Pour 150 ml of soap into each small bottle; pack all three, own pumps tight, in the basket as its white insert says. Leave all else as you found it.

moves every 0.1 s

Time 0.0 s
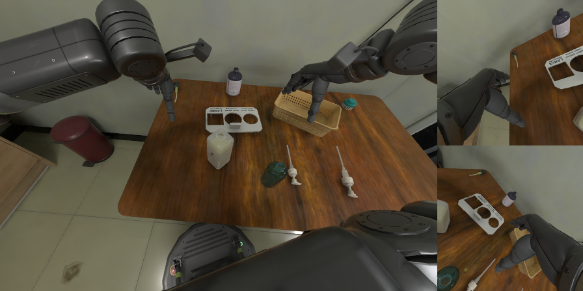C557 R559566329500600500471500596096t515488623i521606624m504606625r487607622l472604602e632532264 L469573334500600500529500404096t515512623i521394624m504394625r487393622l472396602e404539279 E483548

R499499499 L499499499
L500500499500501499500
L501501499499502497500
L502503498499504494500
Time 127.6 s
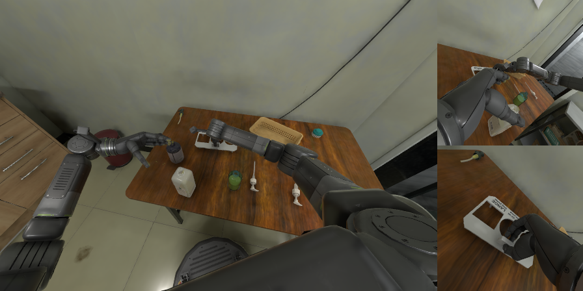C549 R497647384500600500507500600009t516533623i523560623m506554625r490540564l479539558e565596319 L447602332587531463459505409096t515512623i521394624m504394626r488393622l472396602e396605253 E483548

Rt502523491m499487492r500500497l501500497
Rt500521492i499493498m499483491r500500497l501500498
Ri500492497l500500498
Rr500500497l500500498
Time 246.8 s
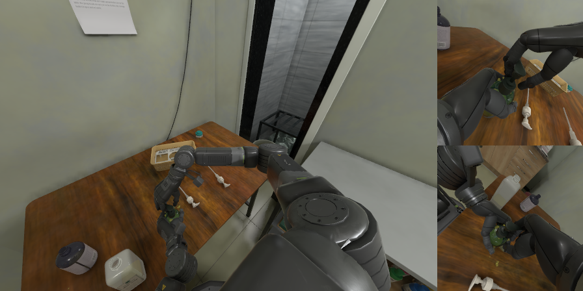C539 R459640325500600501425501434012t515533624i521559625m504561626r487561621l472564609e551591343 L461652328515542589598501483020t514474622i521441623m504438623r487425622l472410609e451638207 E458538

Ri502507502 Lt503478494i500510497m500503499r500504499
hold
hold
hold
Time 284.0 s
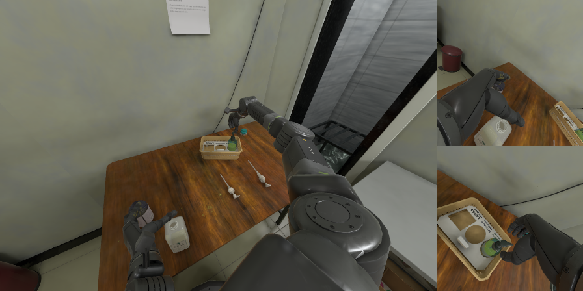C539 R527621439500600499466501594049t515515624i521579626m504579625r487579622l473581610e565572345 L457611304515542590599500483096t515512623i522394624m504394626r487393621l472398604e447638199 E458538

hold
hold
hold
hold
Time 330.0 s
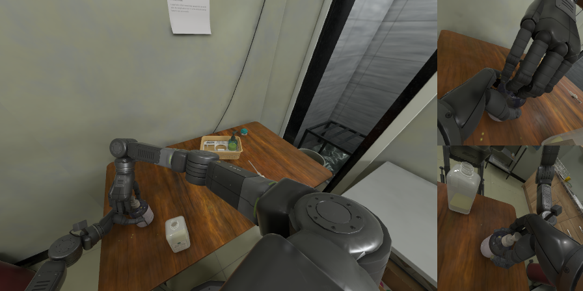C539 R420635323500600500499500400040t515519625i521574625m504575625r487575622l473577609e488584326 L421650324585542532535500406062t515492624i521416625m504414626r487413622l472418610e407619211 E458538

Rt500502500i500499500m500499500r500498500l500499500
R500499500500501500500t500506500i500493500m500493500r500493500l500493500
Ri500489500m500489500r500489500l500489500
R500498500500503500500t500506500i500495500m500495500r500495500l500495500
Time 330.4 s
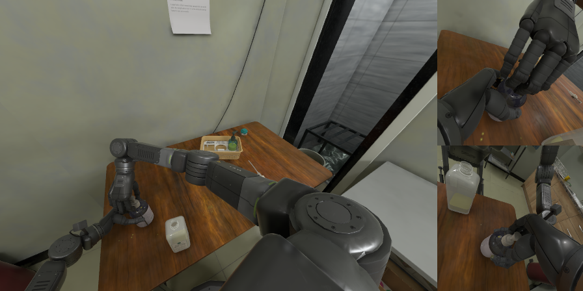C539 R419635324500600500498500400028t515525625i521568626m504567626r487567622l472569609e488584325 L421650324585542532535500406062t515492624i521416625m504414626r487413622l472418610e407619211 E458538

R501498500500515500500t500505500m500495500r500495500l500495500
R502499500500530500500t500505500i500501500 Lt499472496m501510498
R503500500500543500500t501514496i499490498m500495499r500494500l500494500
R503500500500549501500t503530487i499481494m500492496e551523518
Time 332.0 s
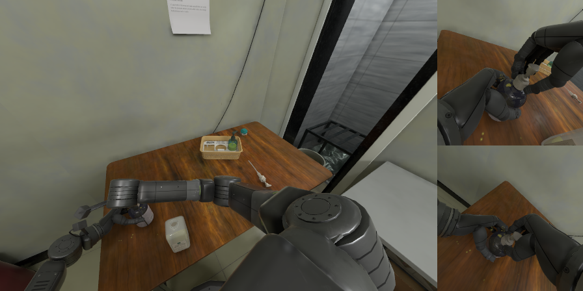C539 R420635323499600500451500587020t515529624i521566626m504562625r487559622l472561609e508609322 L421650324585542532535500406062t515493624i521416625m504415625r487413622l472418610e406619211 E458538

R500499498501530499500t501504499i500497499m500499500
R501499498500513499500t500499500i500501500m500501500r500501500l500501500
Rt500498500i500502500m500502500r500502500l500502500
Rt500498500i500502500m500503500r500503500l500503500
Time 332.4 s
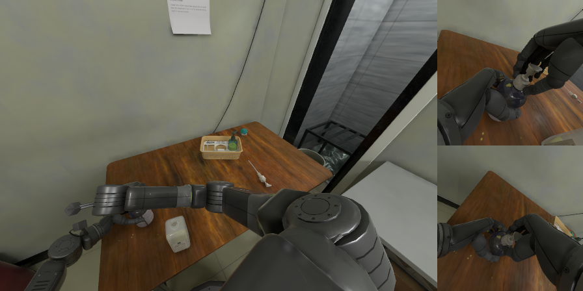C539 R420635323500600500468500595024t514528624i522569626m503564625r487560622l472562609e502610317 L421650324585542532535500406062t515492624i521416625m504414625r487413622l472418610e407619211 E458538

Rt500497500i500502500m500503500r500503500l500503500
Rt500494500i500505500m500507500r500507500l500507500
Rt501489500i500509499m500512500r500516500l500516500
Rt501485500i500513499m500516500r500521500l500518500 Lt501471496m500510499
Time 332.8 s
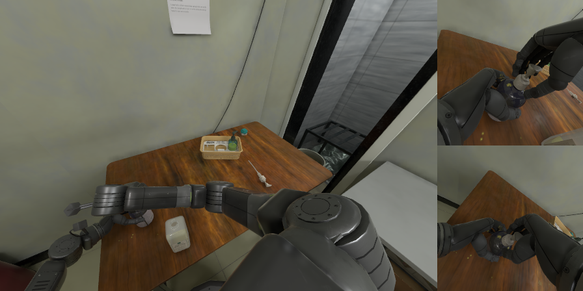C539 R420635322500600500468500595040t515519624i522576625m503574625r487572622l472574609e502610317 L421650324585542532535500406062t515492624i521416625m504414625r487413622l472418610e407619211 E458538

Rt501486500i500512499m501514500r500518500l500516500
Ri499508500l501509500
hold
Rl500503500
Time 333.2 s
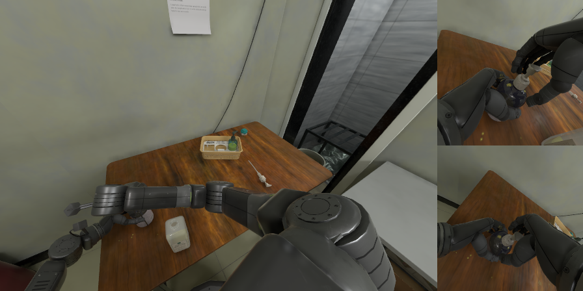C539 R420635322500600500468500595062t515508624i521586625m504585625r487586622l473587609e502610317 L421650324585542532535500406062t515492624i521416625m504414625r487413622l472418610e407619211 E458538

hold
R500499500500498500500l500501500
R501499500500485500500
R501499501500470500500
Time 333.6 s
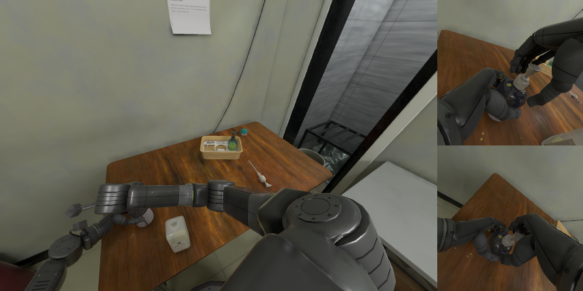C539 R420635323500600500456500590063t515508624i521586625m504585625r487586622l472589609e503610318 L421650324585542532535500406062t515492624i521416625m504414625r487413622l472418610e407619211 E458538

R502500501500457500500
R502499501500451500500e535489528
R502498501500448501500
R501498501499447501500
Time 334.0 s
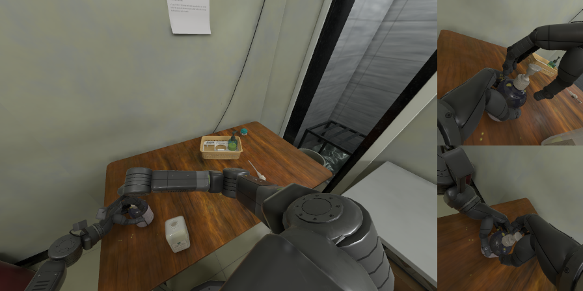C539 R420636323501600501409500542063t515508624i521586625m504585625r487586622l473589609e516606328 L421650324585542532535500406062t515492624i521416625m504414625r487413622l472418610e406619211 E458538

R501499501499447501500
R500498501499447501500
R500498501499447501500
R499498501499447500500
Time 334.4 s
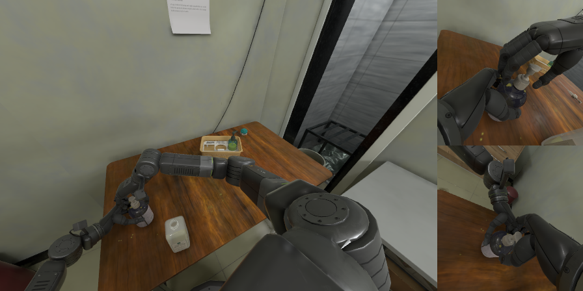C539 R425636324500600500404500471063t515508624i521586625m504585625r487586622l473589609e524599335 L426651324585543532535500406062t515492624i521416625m504414625r487413622l472418610e410619211 E458538

R499499501499447500500
R498498500499446501500t500504500i500497500m500497500r500497500l500498500
R499498499500447501500t500507500i500491500m500492500r500492500l500493500
R499498499500447501500i500489500m500490500r500490500l500489500
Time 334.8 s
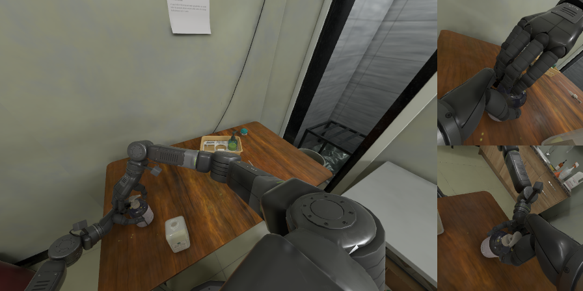C539 R420636324500600500449500414053t515512624i521580625m504580625r487581622l473583610e507592334 L421650324585543532535500406062t515492624i521416625m504414625r487413622l472418610e407619211 E458538

R499499499500452500500t500505500i500495500m500495500r500495500
R499498499500459500500t500504500i500496500m500496500r500496500l500497500
R500498499500472500500t500504500l500499500
R501499500500485500500t500504500
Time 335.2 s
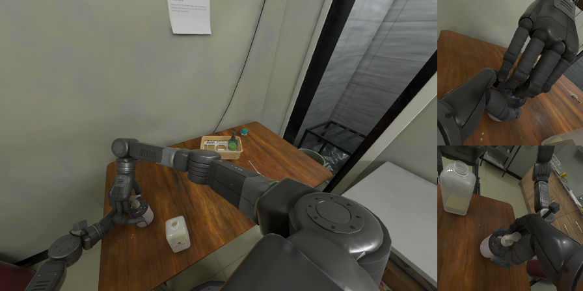C539 R419635323500600499496499400043t515517624i521575625m504575625r487575622l473577610e490584327 L421650324585542532535500406062t515492624i521416625m504414625r487413622l472418610e407619211 E458538

Rt500504500i500497500
Rt501516497i500491498m500495499
R501499500501500500500t500502500i500499500m500499500
Rt499497501i500503501m500501501
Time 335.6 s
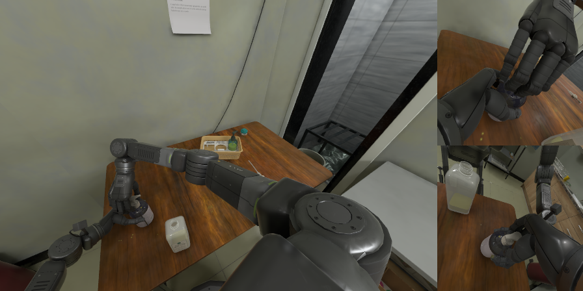C539 R419635324500600500498500400031t516526623i521571625m504572625r487575622l473577610e488584326 L421650324585542532535500406062t515492624i521416625m504414625r487413622l472418610e407619211 E458538

R501499499i500506501
Ri500503500m500501500
hold
hold
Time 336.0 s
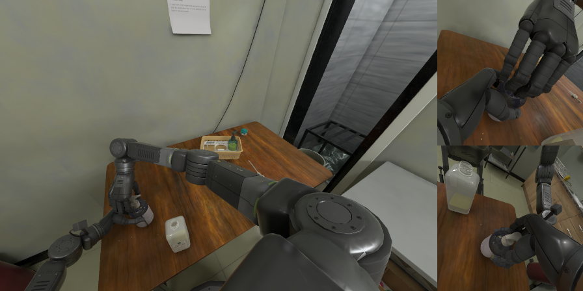C539 R419635324500600500498500400040t515520624i521575625m504574625r487575622l473577610e488584326 L421650324585542532535500406062t515492624i521416625m504414625r487413622l472418610e407619211 E458538

hold
hold
hold
hold
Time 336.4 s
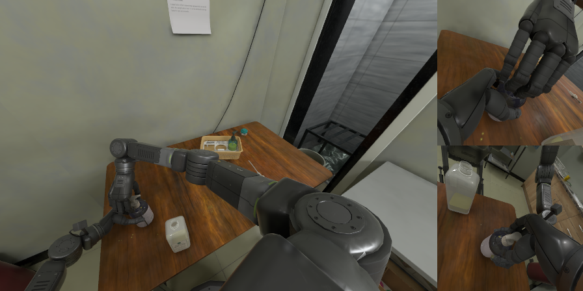C539 R419635324500600500498500400040t515520624i521575625m504574625r487575622l473577610e488584326 L421650324585542532535500406062t515492624i521416625m504414625r487413622l472418610e407619211 E458538

hold
hold
R501499500499498501500
R501499500499488501500
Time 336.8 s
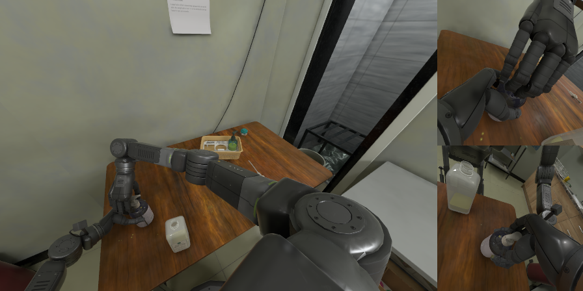C539 R419636324500600499500499400040t515520624i521575625m504574625r487575622l473577610e488584326 L421650324585542532535500406062t515492624i521416625m504414625r487413622l472418610e407619211 E458538

R501498499500479500500
R500498498500482500500i500499500
R500498498500492500500
hold
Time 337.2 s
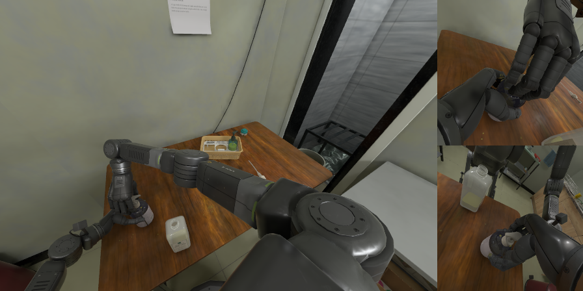C539 R419635324500600499520499402040t515519624i521574625m504574625r487575622l473577610e481580321 L421650324585542532535500406062t515492624i521416625m504414625r487413622l472418610e407619211 E458538

Rt500503500i500498500m500498500r500496500l500499500
Rt500509500i500492500m500492500r500491500l500493500
Rt500502500i500497500m500498500r500494500l500494500
Rt501516496i500492498m500496499r500495500l500493500
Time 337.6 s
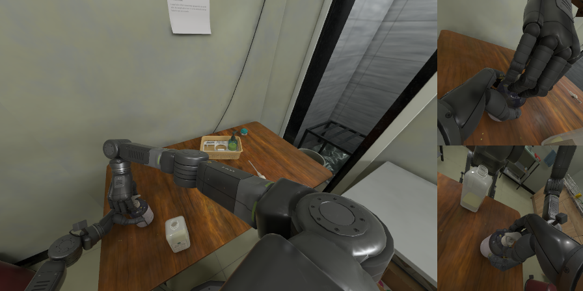C539 R419635323500600499520499402030t515525624i521569625m504569625r487568622l472571610e481580321 L421650324585542532535500406062t515492624i521416625m504414625r487413622l472418610e407619211 E458538

Rt504536486i500482495m500491497r500496500l500494500
Rt507551470i499471488m500484494
R501499499500502500500t508549468i499468486m500485494e502498502
R501499499500515500500t508548468i501466485m501485494r500498500l500498500e518507514
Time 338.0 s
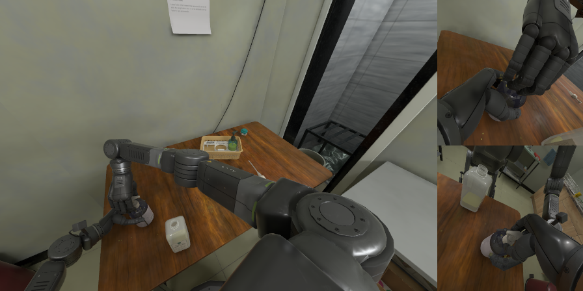C539 R419635324500600500517500402018t517534623i518569625m503566624r487564622l472566610e481579321 L421650324585542532535500406062t515493624i521416625m504414625r487413622l472418610e407619211 E458538

R501499499500531500500i504465484
R503500500500545500500t506544472i501467486m501486495
R503500500500552500500t504539478i500471489m500488496e558526529 Lt502471496i500515499l501500500
R503500499500554501500t503534483i500476492m500490497
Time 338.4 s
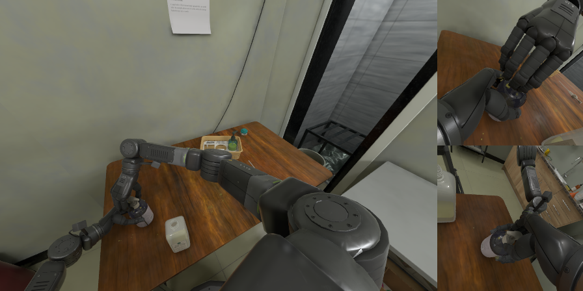C539 R420635324500600500457500410019t516534623i518569625m503566624r487563622l472565610e499588331 L421650324585542532535500406062t515492624i521416625m504414625r487413622l473418610e407619211 E458538

R502500499500555501500t502530486i502478493m501491497
R502500498500554500500t501527488i502480494m501492497
R501500498500552500500t501523491m501493497e535515504
R501500498500551500500t502521492i499482495
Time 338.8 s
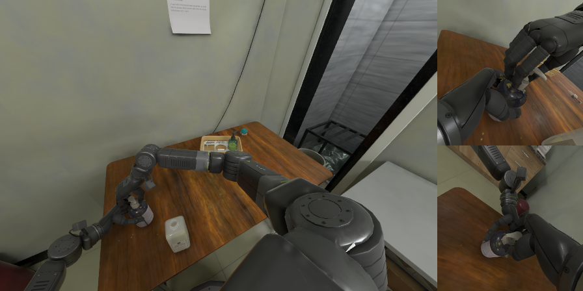C539 R420635323500600500408500461020t512532623i522568625m504566625r487563622l472565610e517594337 L421650324585542532535500406062t516492624i522416625m504414625r487412622l473418610e406619211 E458538

R501500498500551500500t504522492
R501500499500552500500t506524491
R501500498500554500500t506525490e494520485
R500500498501555500500t507529488i498480493m500490497r500497500l500497500
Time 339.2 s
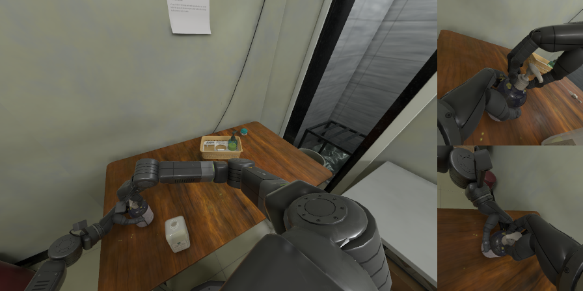C539 R425636323500600500405500532019t512532623i523567625m504566624r487563622l472565610e525601334 L426651324585543531535500406062t515492624i522416625m504414625r487412622l473418610e410619211 E458538

R499500498501555500500t507531487i497479493
R499500499501554500500i497478493 Li499517498l499500500
R500500499500552499500t507528489i498480494
R501500499500537499500t503513496i500491498m501496499
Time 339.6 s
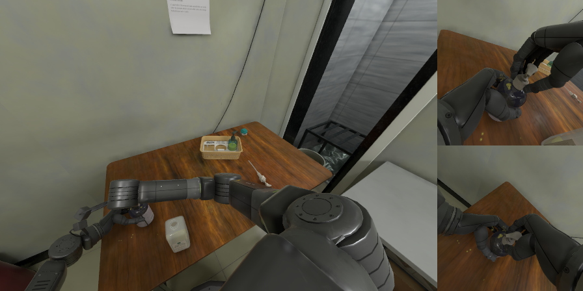C539 R420636322499600500449500586019t513532623i522567626m503565625r487560622l472562610e509608324 L421650324585542532535500406062t516492624i521416625m504414625r487412622l472417610e407619211 E458538

R501500499500518499500t499500500i501500500m500501500r500501500l500501500
R501500500t499499500i500501500m500501500r500502500l500502500
Rt500499500i500501500m500502500r500503500l500503500
Rt500499499i500502499r500504500l500504500
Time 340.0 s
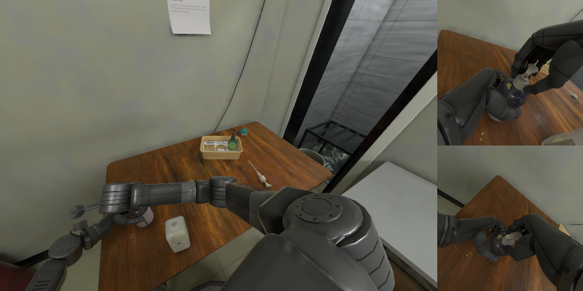C539 R420636323500600500456500590024t512530624i523569626m503567625r487562622l472564610e505608321 L421650324585542532535500406062t516492624i521416625m504414625r487412622l472417610e407619211 E458538

Rt500497499i500504499m500504499r500505500l500505500
Rt502487500i499510499m500509500r500513500l500512500
Rt502483501i499513500m500513500r500513500l500514500
Rt502487501i499508500m501509501r500514500l501513499
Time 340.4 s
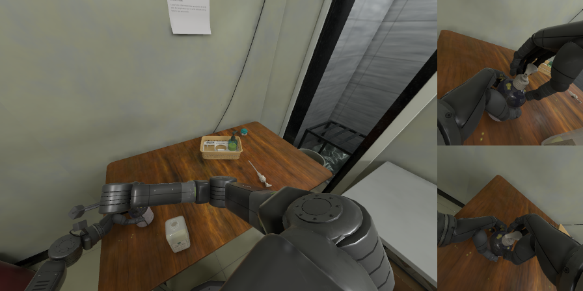C539 R420636323500600500456500590048t514516624i522581625m503578625r487576622l472578610e505608321 L421650324585542532535500406062t516492624i521416625m504414625r487412622l472417610e407619211 E458538

Rl500508499
Rt501498500i499499500m500501500
Rt501500500r500500499l500501500
R501499500500491500500t501495500i500504500m500505500r500505499l500505500e507496508
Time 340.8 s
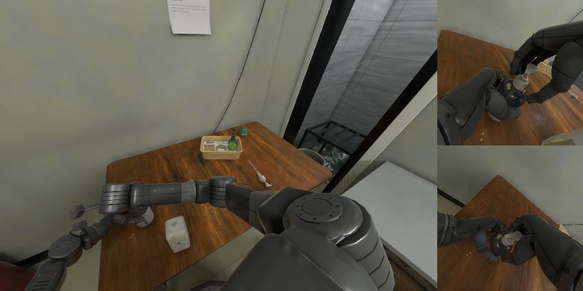C539 R420636322500600500455500590053t515513624i521581625m504580625r487581622l472583609e505608321 L421650324585542532535500406062t516492624i521416625m504414625r487412622l472417610e407619211 E458538

R501499500500479500500m500506500r500505500l501503501
R502499501500467500500
R502499501500460500500m500502500l500501500
R502499501500457500500
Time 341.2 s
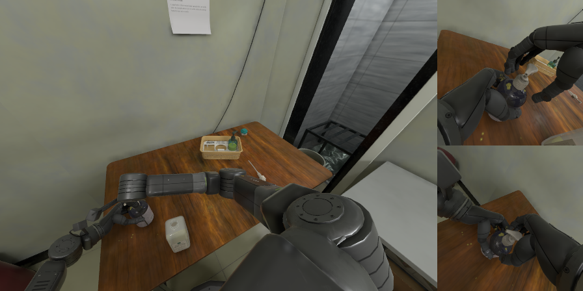C539 R420636323501600501420500560062t515508624i521585625m504586625r487586622l473587610e513606328 L421650324585542532535500406062t516492624i521416625m504414625r487413622l472417610e407619211 E458538

R501499501500457500500e524484520
R501499501499459501500l500501500
R501498501499463501500
R500498500499473501500
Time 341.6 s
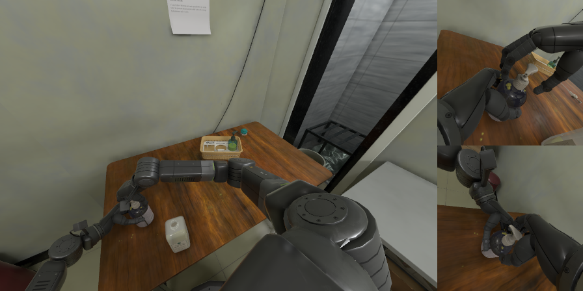C539 R420636323500600500400500510062t515508624i521585625m504586625r487586622l472589609e521600334 L421651324585542532535500406062t516492624i521416625m504414625r487413622l472417610e407619211 E458538

R500498500500485501500
R501499500500494500500
R501499499
Lt500472496
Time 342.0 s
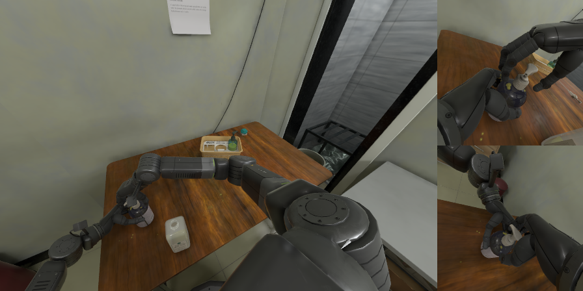C539 R420636323500600500400500501062t515508624i521585625m504586625r487586622l472588609e521598336 L421651324585542532535500406062t516492624i521416625m504414625r487413622l472417610e407619211 E458538

R500500499500500500500
hold
hold
hold
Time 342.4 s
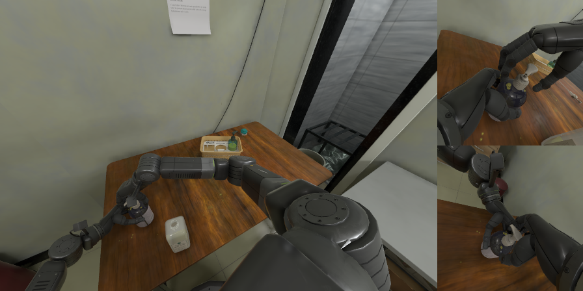C539 R420636323500600500400500501062t515508624i521585625m504586625r487586622l472588609e521598335 L421651324585542532535500406062t516492624i521416625m504414625r487412622l472417610e407619211 E458538

hold
hold
hold
R501498500500496500500t500506500i500494500m500495500r500495500l500496500
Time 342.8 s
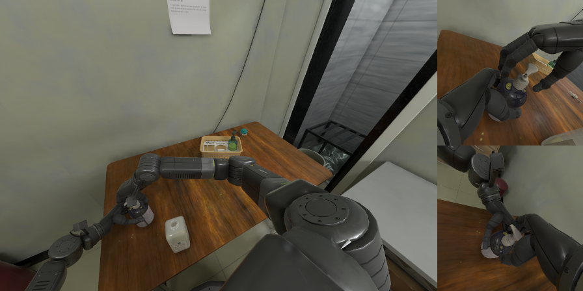C539 R420636323500600500400500501062t515508624i521585625m504586625r487586622l472588609e521598335 L421651324585542532535500406062t516492624i521416625m504414625r487412622l472417610e407619211 E458538

R502498500500493500500t500512500i500488500m500489500r500490500l500490500
R502498501500494500500t500513500i500487500m500488500r500488500l500489500
Rt500511500i500488500m500488500r500488500l500490499
Rt500509500i500489500m500488500r500487500l500490500
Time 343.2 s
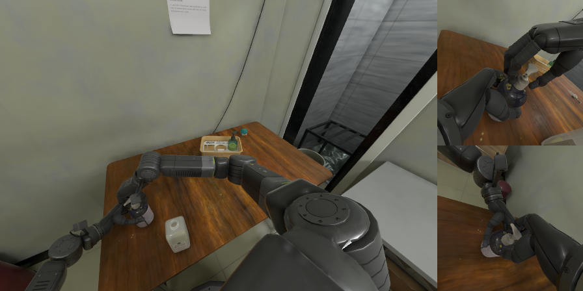C539 R420636324500600500400500494034t515522624i521570625m504572625r487572622l472575609e521598336 L421651324585542532535500406062t515492624i521416625m504414625r487412622l472417610e407619211 E458538

Rt500508500i500489500m500488500r500488500l500489500
Rt500509500i500502500m500495500r500494500l500493500
Rt500502500m500495500r500496500l500495500
Rt501507498i499491498m500497499r500495500l500494500
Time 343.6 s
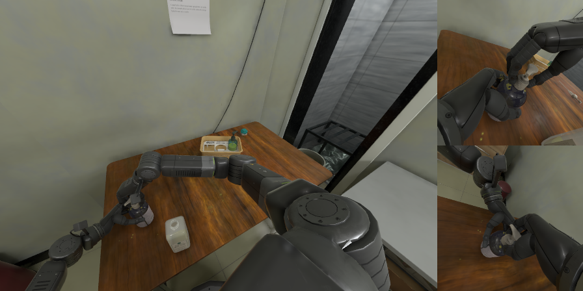C539 R420636324500600500400500494024t515529624i521570625m504564626r487563622l472565609e521598336 L421651324585543532535500406062t515492624i521416625m504414625r487413622l472417610e407619211 E458538

Rt503527489i499477494m501489496
Rt504533485i499475493m501488495
R501499499500502500500t504535483i499476491m501488494
R501499499500513500500t506539480i498472489m500486494
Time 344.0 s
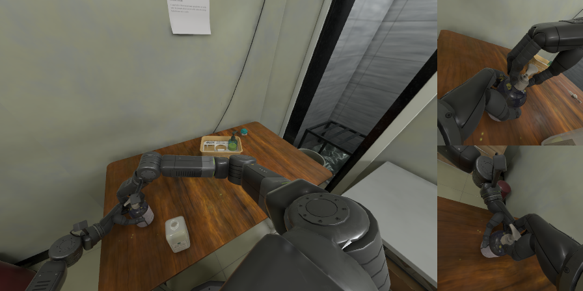C539 R420636324500600500400500496018t515532623i523567626m504563625r487558622l472561609e521598336 L421651324585542532535500406062t515492624i521416625m504414625r487413622l472417610e407619211 E458538

R501499498500527500500t505534483i498474490m500487494
R501500497500538500500t506536481i496473489
R500500497500543500500i495473489
R500499498500546499500t509534482
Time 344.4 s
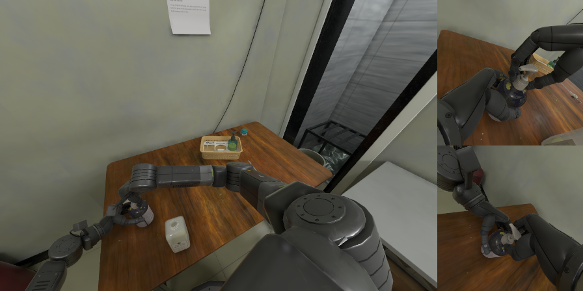C539 R425637324499600500412499547016t514533623i523568626m503561625r487558622l472561609e523603332 L425651324585542532535500406062t515492624i521416625m504414625r487413622l472417610e411620212 E458538

R500499498500547499500t506531485i499473490m502490496e471512481
R500500498501545499500t507528487i495475490m502491496
R500499498501541500500t505521492i496481494m501493497
R500499499500527500500t500508497i502493498m500498499
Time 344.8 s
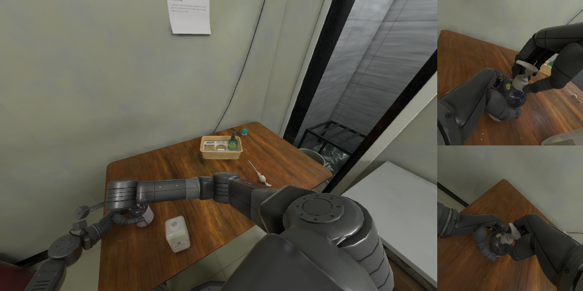C539 R420636323500600500447500585017t516533623i521568626m503561624r487558622l472561609e508607324 L421650324585542532535500406062t515492624i521416625m504414625r487413622l472417610e407619211 E458538

Rt497500500i503500500m500501500r500501500l500501500
Rt498500499i502501500m500502500r500502500l500502500
Rt499500499i501502500m500503500r500503500l500503500
Rt499499499i501502500m500503500r500503500l500503500
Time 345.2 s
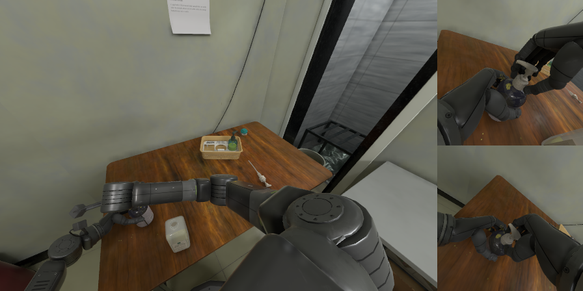C539 R420636323500600500456500590022t514530623i525570626m503563624r487561622l472563609e506608322 L421650324585542532535500406062t515492624i521416625m504414625r487413622l472417610e407619211 E458538

Rt499495500i500504499m500507500r500507500l500507500
Rt500487501i498508499m501513500r500512500l500512500
Rt501483502i497512500m501516501r500518500l500516500
Rt501482502i497514500m501516501r501515500l500518500
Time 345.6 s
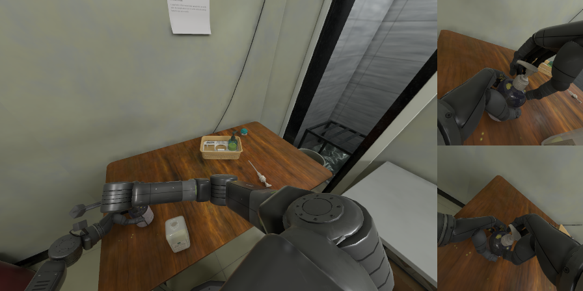C539 R420636323500600500456500590048t514516624i523581626m504578625r487576622l472578610e506607322 L421650324585542532535500406062t515492624i521416625m504414625r487412622l472417610e407619211 E458538

Rt501489501i498508500r500514499
hold
Rl501502500
Rr500501500
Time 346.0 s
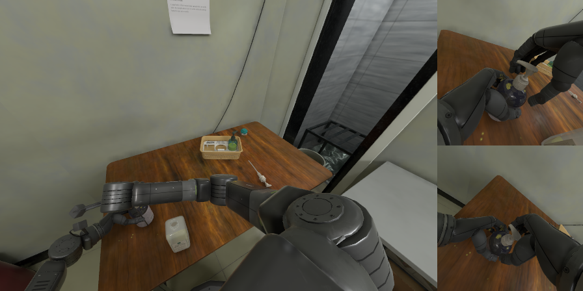C539 R420636323500600500456500590063t515508625i521586625m504585626r487587621l472588609e506607322 L421650324585542532535500406062t515492624i521416625m504414625r487412622l472417610e407619211 E458538

R501499499500498500500
R501499500500485500500
R501499500500469500500l500501500
R502499501500456500500l500500499e531488524
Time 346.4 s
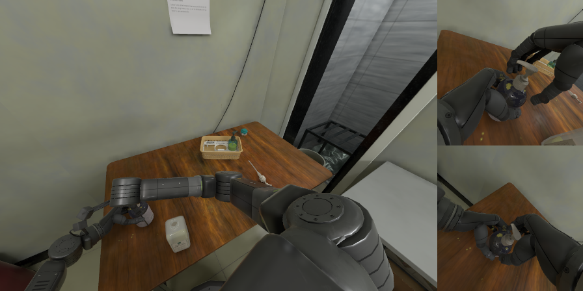C539 R420636323500600500433500574063t515508625i521586625m504585626r487586621l473588609e510607325 L421650324585542532535500406062t515492624i521416625m504414625r487413622l472417610e407619211 E458538

R502499501500450500500
R501499502500447501500
R500498501499446501500
R500498501499448501500l499502499
